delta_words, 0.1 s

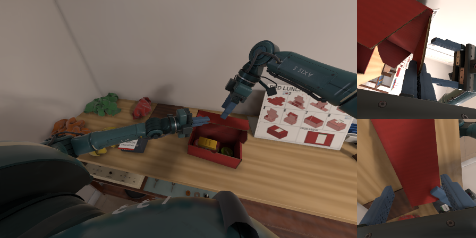R 184 290 375, -31 95 -3, -34 -14 -93, 76. L 112 329 358, 96 7 27, 4 -99 10, 2. Base. Head 20 42. Camera 1346, 0 67 74, 100 0 0

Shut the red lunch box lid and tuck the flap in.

R right 5 down 12 away 3 close 5 L down 2 tipaway 0 close 2 B500500500 E500500
